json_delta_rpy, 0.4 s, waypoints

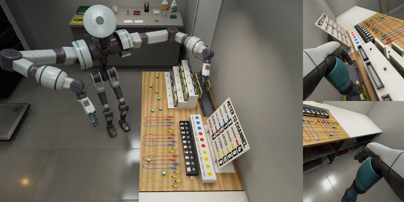R 578 -308 1097, 0 0 -100, 100 0 0, 119, tips 21 -14 152, 30 130 154, 6 130 155. L 642 667 1071, -2 -10 -99, -88 47 -3, 50, tips 21 -10 153, 21 -106 155, 9 -54 92. Base. Camera 1521 -386 2194, -58 35 -73, 51 86 1

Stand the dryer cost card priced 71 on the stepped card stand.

{"right": {"position": {"x": 0.2, "y": 0.3, "z": -0.3}, "rotation": {"roll": 0.0, "pitch": 0.1, "yaw": 0.0}}, "left": {"position": {"x": 0.1, "y": 36.2, "z": -70.1}, "rotation": {"roll": -1.3, "pitch": 1.0, "yaw": 0.4}, "thumb": {"thumb_x": 0.0, "thumb_y": -0.4, "thumb_z": 0.0}, "index": {"index_x": 0.0, "index_y": 0.2, "index_z": 0.0}, "middle": {"middle_x": 0.0, "middle_y": -1.0, "middle_z": 1.0}}, "base": {"forward": 0.1, "left": 0.1, "turn_left": 0.0}}
